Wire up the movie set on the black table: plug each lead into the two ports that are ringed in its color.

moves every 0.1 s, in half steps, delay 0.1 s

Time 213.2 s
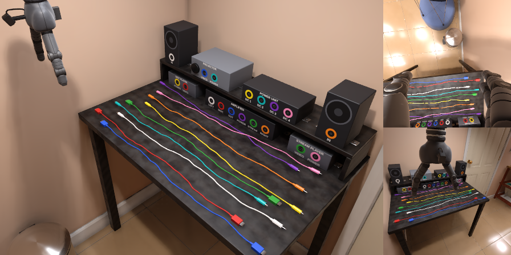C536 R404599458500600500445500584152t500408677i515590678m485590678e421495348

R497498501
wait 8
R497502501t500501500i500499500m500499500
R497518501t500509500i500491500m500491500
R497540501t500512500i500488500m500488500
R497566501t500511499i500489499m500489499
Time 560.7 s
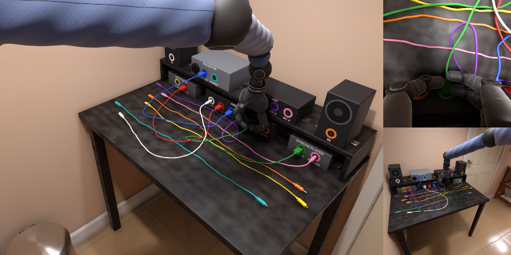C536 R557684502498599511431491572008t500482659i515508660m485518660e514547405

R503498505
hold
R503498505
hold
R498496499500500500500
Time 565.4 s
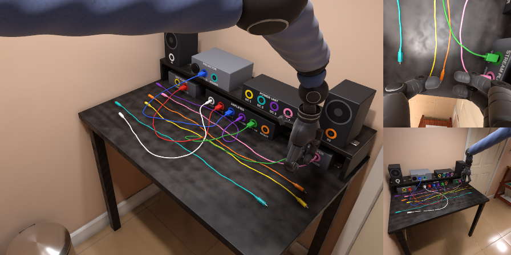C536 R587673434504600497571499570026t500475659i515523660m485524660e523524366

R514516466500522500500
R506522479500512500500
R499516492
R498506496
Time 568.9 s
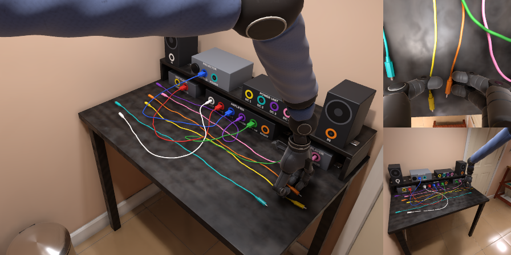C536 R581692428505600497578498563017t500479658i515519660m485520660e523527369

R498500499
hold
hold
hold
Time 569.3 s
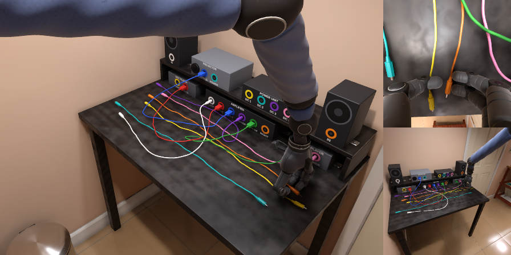C536 R581692428505600497578498563018t500479659i515519660m485520660e523527369

Rt500504500i500496500m500495500
hold
Rt500505500i500495500m500495500
Rt500504500i500496500m500495500
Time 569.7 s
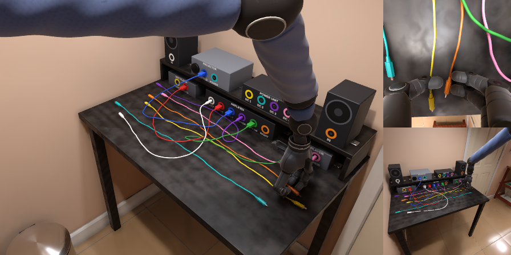C536 R581692428505600497578498563012t500482658i515517659m485517660e523527369

Ri500496500m500495500
Rt500503501i500496501m500495500
Rt500498501i500496501m500501500
Rt500498500i500495500
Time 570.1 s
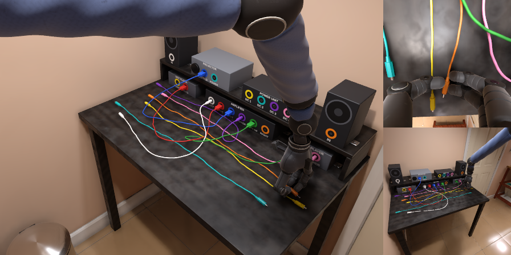C536 R581692428505600497578498563005t500485659i515512660m485512661e523527369

Ri500495500
Rt500505498i500497499m500495498
Rt500514493i500492495m500488494
Rt500522486i500485490m500482489
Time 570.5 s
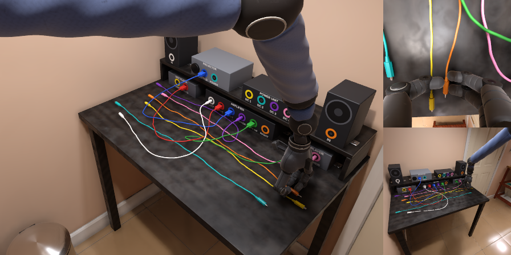C536 R581692428505600497578498562004t500484658i515509660m485512660e523527369

R497494498t500523484i500482488m500480488
R498488499t500522485i500482489
R498478499t500521486i500483490m500481490
R498470499t500518488i500486492m500484491
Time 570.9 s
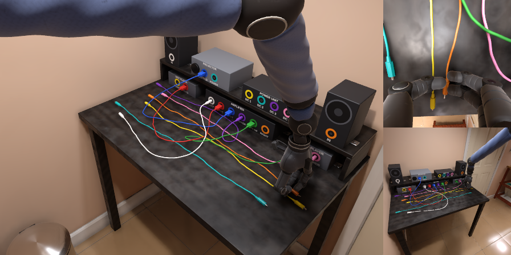C536 R581691428505600497578498563000t500487658i515509659m485511659e523526368

R500468497t500516490i500487493m500485492
R497472498
R496480499t500517489
hold
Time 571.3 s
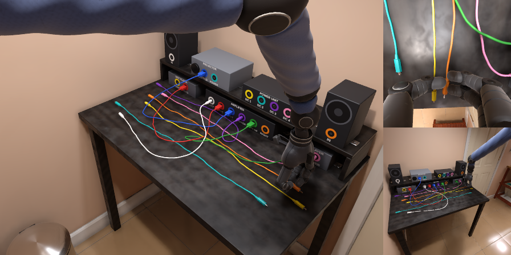C536 R581685428505600497578498563001t500487658i515509660m485511660e523523365

hold
R500496497
hold
hold
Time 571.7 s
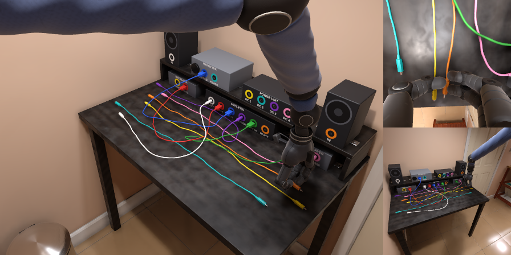C536 R581685428505600497578498563001t500487658i515509660m485511660e523523365

hold
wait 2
R497476500498498499500
R493456505498492499500
R489442517501482498500
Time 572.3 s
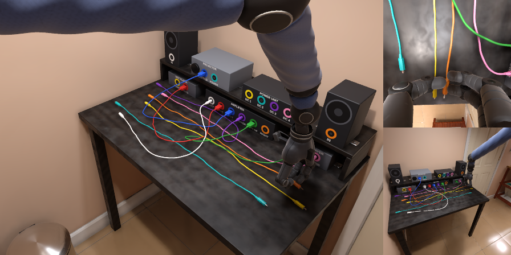C536 R581682428506600497577498564001t500487658i515509660m485511660e524523365

R483442528502474501500e500498490
R483450535500468500500t500518488i500485491m500484491
R481462541500464500500t500520486i500483489m500482489
R482474539500464500500t500522484i500481488m500480488
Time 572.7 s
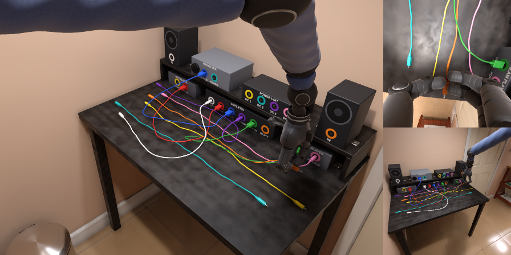C536 R578670436507600499559497581001t500487658i515509660m485511660e523519360

R483482538500464500500t500523483m500479487
R482488539500464500500
R480492538500464500500i500481488
R480494538501464498500
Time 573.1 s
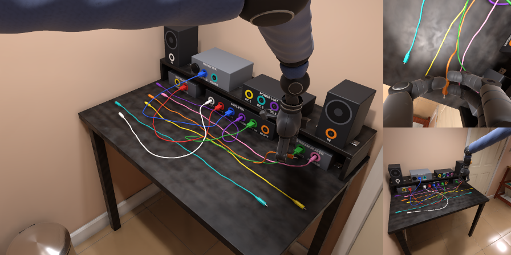C536 R574668445507600501534497594000t500487658i515508660m485511660e523520363

R481496536501464498500
R483496538502464501500
R483498538502464501500
R482498539500464500500
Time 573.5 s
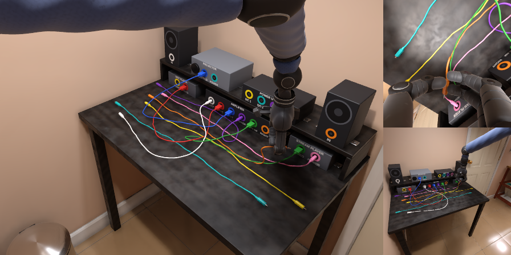C536 R571668452506600503511496599000t500487658i515508660m485511660e523521365

R481496536500464500500
R481496536503464500500
R481496536503466500500
R483496538500466500500
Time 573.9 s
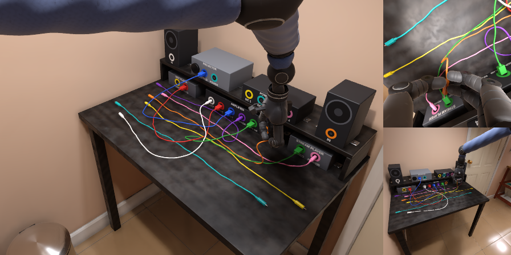C536 R567668462504600506480495598000t500487658i515508660m485511660e523524371

R482496539500464500500
R482500539500464500500
R482502539502464501500
R481502536502464501500
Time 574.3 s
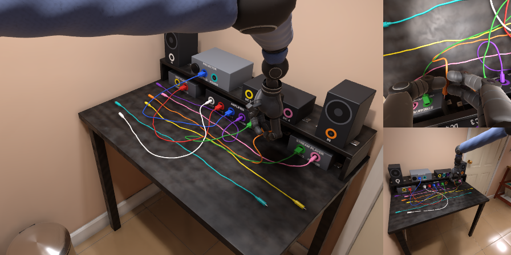C536 R563668472502600507454495589000t500487658i515508660m485511660e523528376

R481508536500464500500
R483516538501464498500
R483524538503466500500
R488538531500472500500
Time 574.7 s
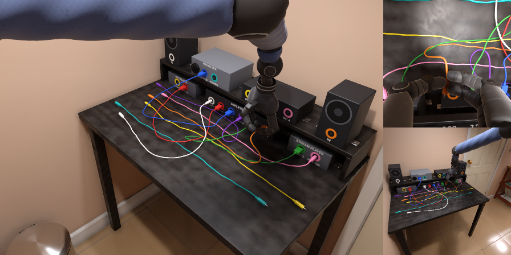C536 R560672479500600508434494575000t500487658i515508660m485511660e522532381

R495550526500478500500
R498544516500488500500
R499528504t500522485i500483489m500481489
R498514499501500498500
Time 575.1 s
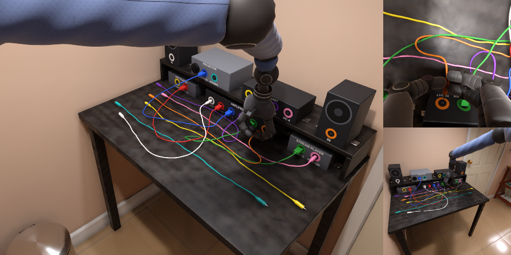C536 R559682484498600507424494565000t500487658i515508660m485511660e520540390

R500504497t500519488i500485491m500483491
R500500497t500518488i500486491m500484491
hold
hold
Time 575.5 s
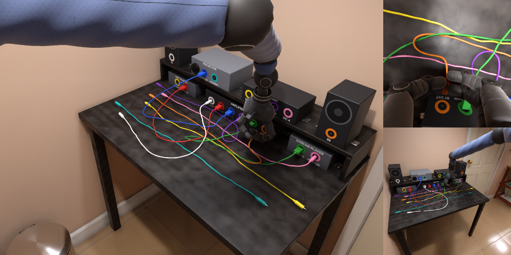C536 R560684484499600508424494565000t500487659i515508660m485511661e519541391

hold
hold
R503494502
R508494509
R511496511502500501500
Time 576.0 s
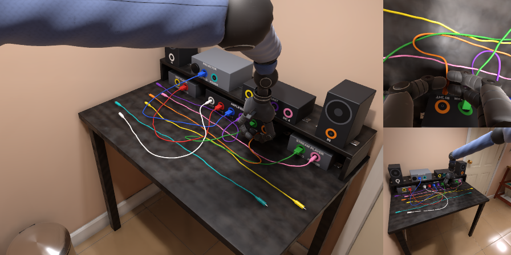C536 R560684485499600508424494565000t500487659i515508660m485511661e519542392

R513496513
R513496510
R509496507e489516527
R506498505e490514528
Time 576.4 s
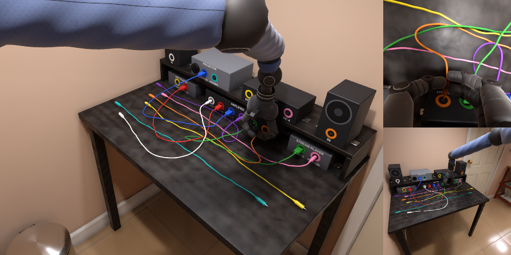C536 R564684488498600508424493565000t500487659i515508660m485511661e518544395

R502500504
R500500500
R501500498
R500500500
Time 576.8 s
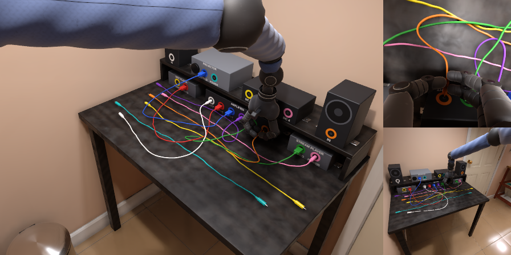C536 R565684489498600508424493565000t500487659i515508660m485511661e517545397

hold
R500496500
hold
R502496501
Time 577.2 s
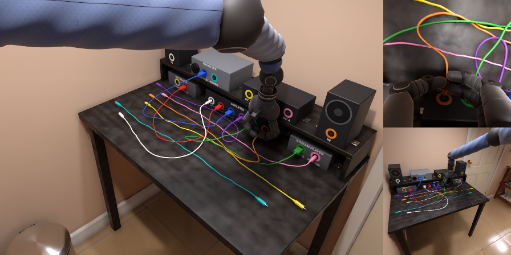C536 R565685490498600508424493565000t500487659i515508660m485511661e517545397

R503496502t500520486i500484489m500482489
R503496502t500522484i500482488m500480488
Rt500524483i500480487m500478487
hold
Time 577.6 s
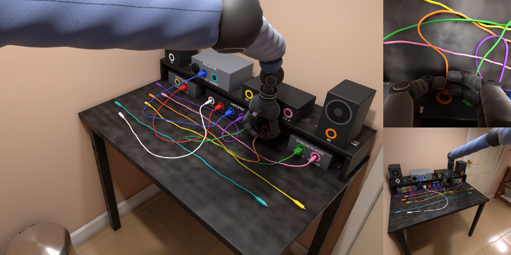C536 R565685490498600508424493565000t500487659i515508661m485511661e517546398

hold
R502494501t500524482
R505494504
R508494506
R508494506
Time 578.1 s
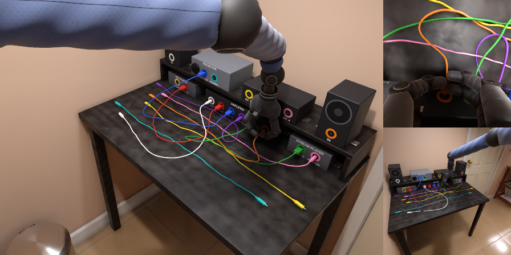C536 R566685490498600508424493565000t500487659i515508661m485511661e516546399

R509494507
R510494510
R513494513
R514496514
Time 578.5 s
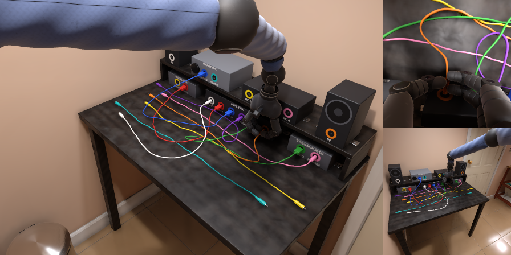C536 R567684491498600508424493565000t500487659i515508660m485511661e516547401

R514496514
R518496516
R518498516
R498498499500500500500
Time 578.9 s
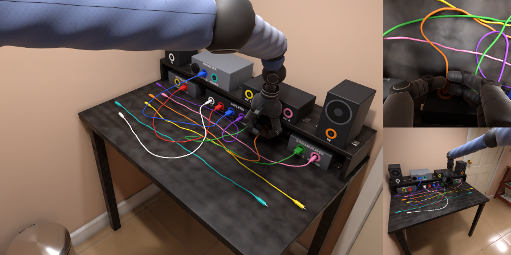C536 R567684491498600507424494565000t500487659i515509660m485511661e515548402

hold
hold
hold
hold
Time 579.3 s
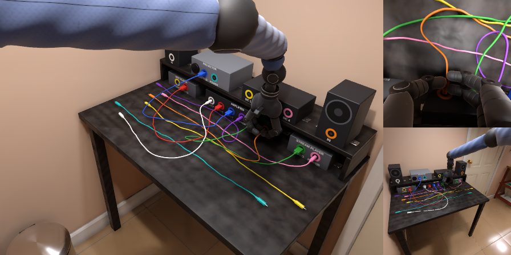C536 R567684491498600507424494565000t500487659i515508660m485510661e516547401

hold
R497496498
hold
hold
hold
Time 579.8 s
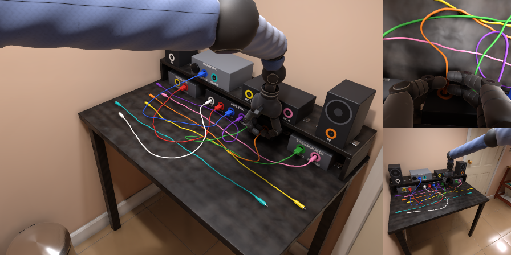C536 R567684491498600507424494565000t500487659i515508660m485510661e516547401

R497494498
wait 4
Rt500522483i500482488m500481487
Rt500511491i500494494m500492493
Rt500497498i500507498m500504497
Rt500492500i500511500m500509499
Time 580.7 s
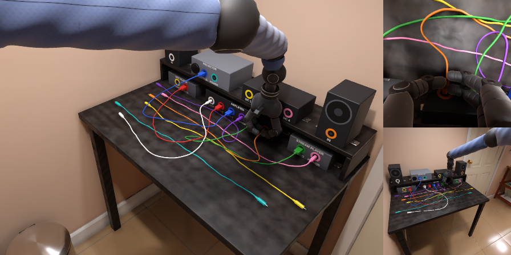C536 R567684491498600507424494565002t500486658i515510659m485512660e516547401

Rt500491501i500511501m500509500
Rt500494501i500507501
Rt500498500i500502501m500502501
hold
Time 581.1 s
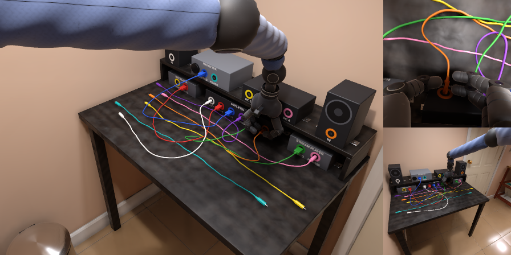C536 R567684491498600507424494565019t500478659i515520660m485520660e516547401

R494488495t500501500
R489472491
R471458495500494500500
R442452503500486500500
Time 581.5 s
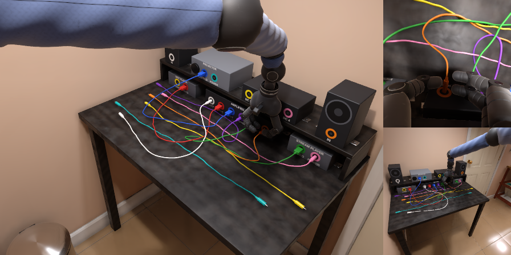C536 R564679491498600507423494564018t500479659i515520661m485520661e518543397

R419454515500478500500
R408462526498474499500
R406462535498472499500
R412454540500472500500
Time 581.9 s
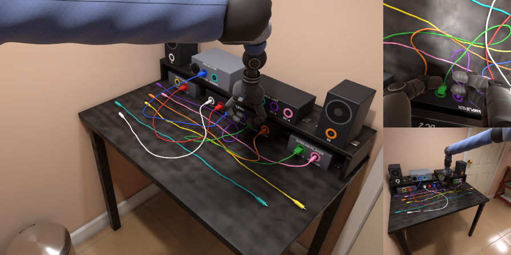C536 R545671496498600507413495548018t500479659i515520661m485520661e519539394

R421440545500472500500
R427432547500474500500
R432428548499474502500
R435428550497474500500
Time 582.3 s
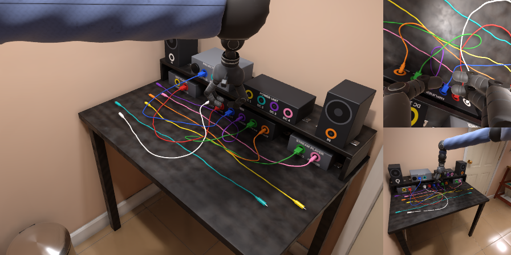C536 R529657507497600507405495529018t500479659i515520661m485520661e518538397

R434434555498472499500
R432444561500470500500
R428458565500470500500e474506569
R424472570500468497500e468510576
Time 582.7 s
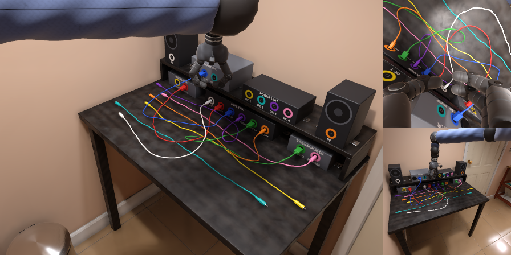C536 R516646518496600506401496510018t500479659i515520661m485520661e515540405

R425480573500468497500
R423492572498466499500
R420496572501466498500e456508588
R415498568501466498500e456486582
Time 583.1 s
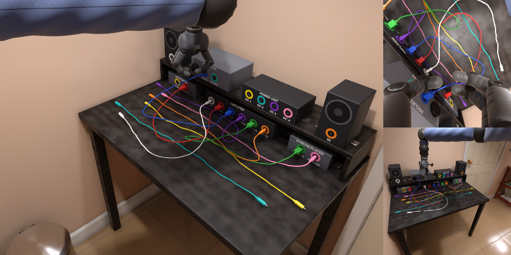C536 R500644535496600504401497485018t500479659i515520661m485520661e508542421

R415496565501468498500e452476580
R414496564501468498500e448468579
R414508560501468498500e444464581
R419524558501468498500e440484575
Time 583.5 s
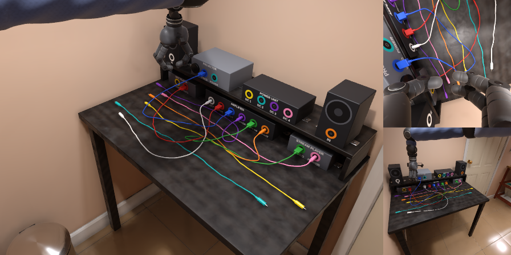C536 R479645551496600504409498458018t500479659i515520661m485520661e495534442

R425542553503470500500e443510569
R433560546503474500500e443528562
R439570541503478500500
R443580537501480498500
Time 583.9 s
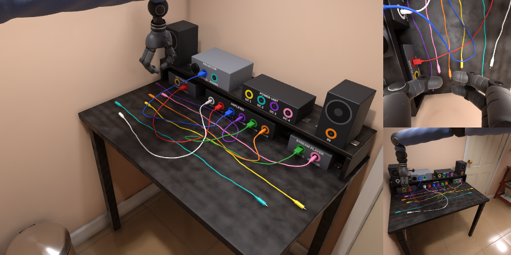C536 R466655562496600504419499441018t500479659i515520661m485520661e486535453

R451580530503482500500
R459574523503484500500
R473558515503490500500
R485538506503496500500
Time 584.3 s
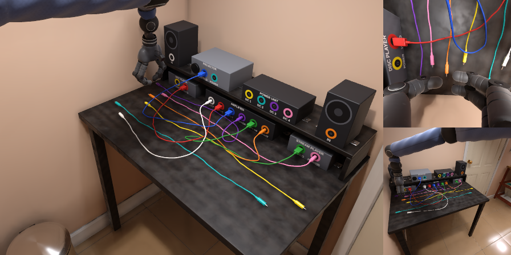C536 R456673569496600503428499431018t500479659i515520661m485520661e474544464

R494520501
R497506498
R498498496
hold
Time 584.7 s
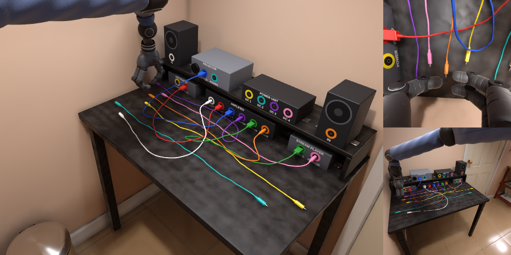C536 R455677569496600504428500430018t500479659i515520661m485520661e472548465

hold
hold
Rm500488504
Rm500488504
Rm500489503
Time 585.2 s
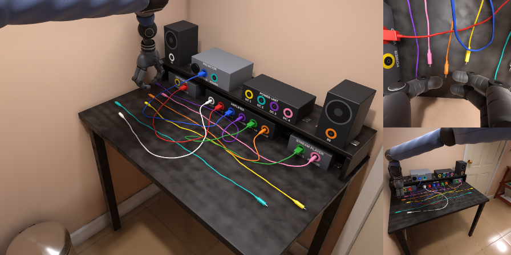C536 R455677569496600504428500431016t500479659i515520661m485515664e472548465

Rm500498505
Rm500503506
Rm500505507
Rm500506506
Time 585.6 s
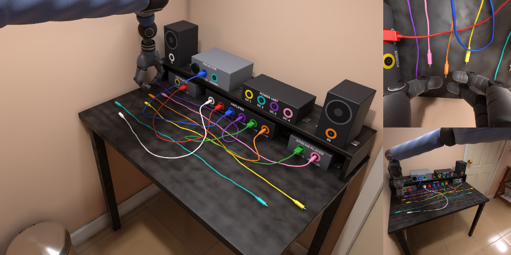C536 R455677569496600504428500431014t500479659i515520661m485511670e472548465

Rm500507506
Rm500506505
hold
hold
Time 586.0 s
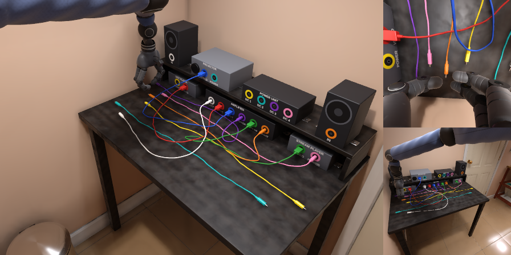C536 R455677569496600504428500431018t500479659i515520661m485519677e472548465

R509500482
R523504462500502500500
R535510443500506500500
R539516434498506499500e539502460
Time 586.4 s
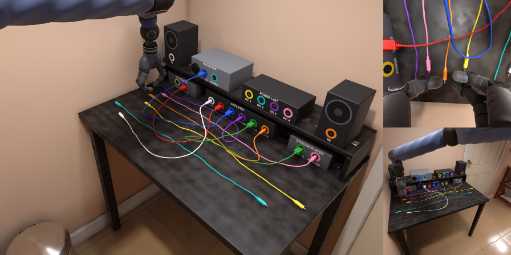C536 R459679562496600504427500432018t500479659i515520661m485520678e479548459

R532522444498504499500
R521522463500502500500
R511524480500502500500
R500520490
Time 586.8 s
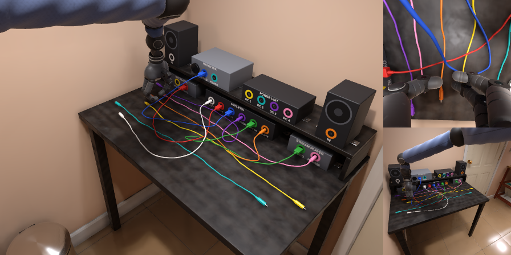C536 R465684554497600504425500434018t500479659i515520661m485520678e484548454

R492510488
R485500483
R479494481
R478496480
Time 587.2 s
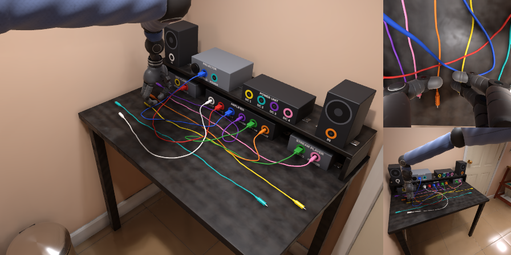C536 R462686551497600504425500434018t500479659i515520661m485520678e486550452

R479496481m500502501
R478498483m500504501
R476498481m500505501
R481496482m500505501
